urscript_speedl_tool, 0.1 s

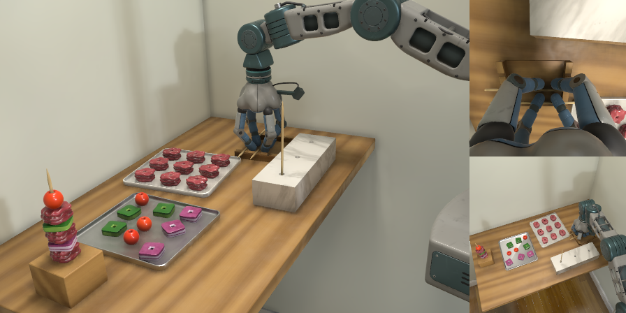R 40 479 1166, 0 100 0, -93 0 -38, 25, tips 0 -22 157, 22 0 157, 0 22 157, -22 0 158. Base. Camera 507, -2 40 92, 100 5 0

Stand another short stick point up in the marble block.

speedl(in_tool([0.001, 0.004, 0.006, 0.00, 0.00, 0.00]), a=5)
rq_move(215)
set_thumb([0.000, 0.000, 0.000])
set_index([0.000, 0.000, 0.000])
set_middle([0.000, 0.000, 0.000])
set_ring([0.000, 0.000, 0.000])
set_base([0.000, 0.000, 0.00])
